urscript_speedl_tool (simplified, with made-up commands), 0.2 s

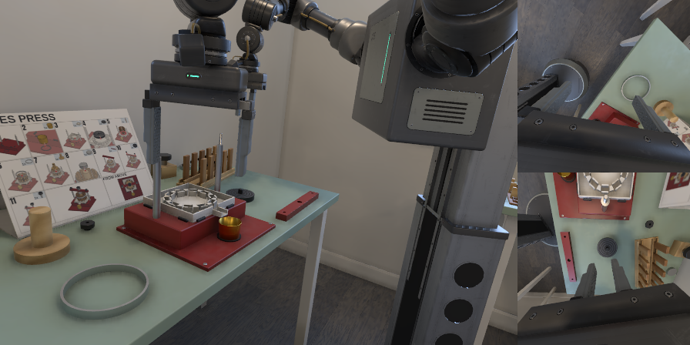R -35 116 1078, -1 100 0, -96 -1 28, 28. L -72 116 446, 0 100 0, -98 0 19, 110. Base. Camera 1174, 2 27 96, 100 -9 0

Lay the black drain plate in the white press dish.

right: speedl(in_tool([0.003, 0.001, 0.000, 0.00, 0.00, 0.00]), a=5)
right: rq_move(191)
left: speedl(in_tool([0.003, 0.002, 0.002, 0.00, 0.00, 0.00]), a=5)
left: rq_move(0)
set_base([0.061, 0.001, 0.18])
